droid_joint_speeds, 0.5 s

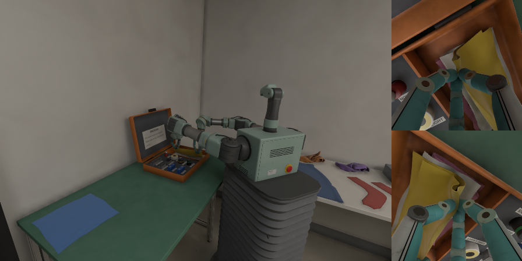R joints 92 -11 -91 50 -116 102 78, 554 143 79, -1 11 -99, -67 74 9, 0, tips 0 -11 147, 6 3 149, -4 6 149. L joints 100 30 -111 58 -101 83 -44, 683 276 82, 20 -3 -98, 67 -73 16, 0, tips 0 12 147, 6 -3 148, -4 -3 148. Torso joints 330. Base. Camera -606 675 622, 88 -38 -28, -39 -92 4

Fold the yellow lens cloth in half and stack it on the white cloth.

[-0.05, -0.03, -0.01, 0.02, -0.02, -0.04, 0.08, 0.86, 0.000, 0.000, 0.000, 0.000, 0.000, 0.000, 0.000, 0.000, 0.000, -0.05, 0.03, 0.00, 0.00, 0.01, -0.02, -0.05, 0.89, 0.000, 0.000, 0.000, 0.000, 0.000, 0.000, 0.000, 0.000, 0.000, 0.000, 0.000, 0.000, 0.000]
